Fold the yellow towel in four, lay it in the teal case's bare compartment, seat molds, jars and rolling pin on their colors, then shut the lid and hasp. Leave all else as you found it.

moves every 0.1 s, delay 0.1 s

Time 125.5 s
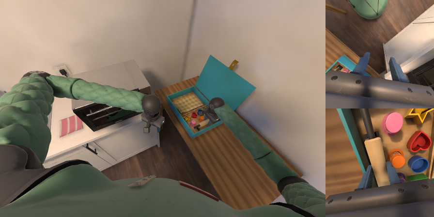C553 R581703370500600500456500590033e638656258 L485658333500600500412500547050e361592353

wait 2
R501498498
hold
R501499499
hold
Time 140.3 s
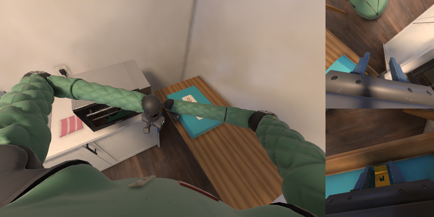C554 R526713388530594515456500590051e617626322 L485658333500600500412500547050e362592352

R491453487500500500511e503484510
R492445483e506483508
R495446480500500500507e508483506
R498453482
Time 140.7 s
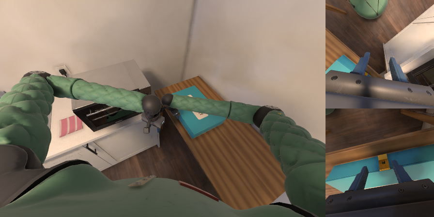C554 R523694383530594515456500590069e620620325 L485658333500600500412500547050e362592352

R499462486
R499476490
R500487495
R501494497
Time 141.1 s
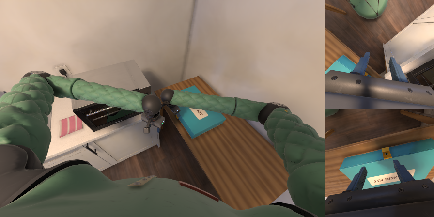C553 R522681378530594516456500590069e623615326 L485658333500600500412500547050e362592352

hold
hold
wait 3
R502499499
hold
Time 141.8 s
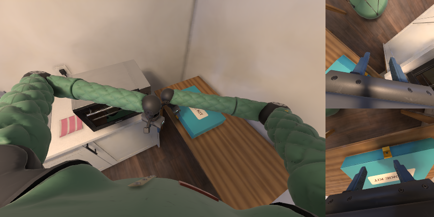C554 R522680378531594515456500590069e623615326 L485658333500600500412500547050e362592352

hold
hold
hold
hold
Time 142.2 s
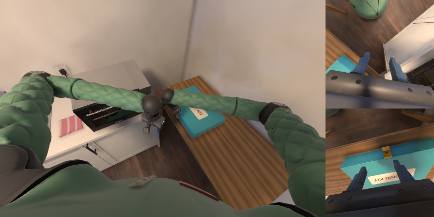C554 R522680378531594515456500590069e623615326 L485658333500600500412500547050e362592352

hold
hold
hold
hold
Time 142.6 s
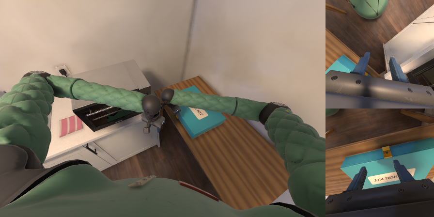C554 R522680378531594515456500590069e623615326 L485658333500600500412500547050e362592352

done
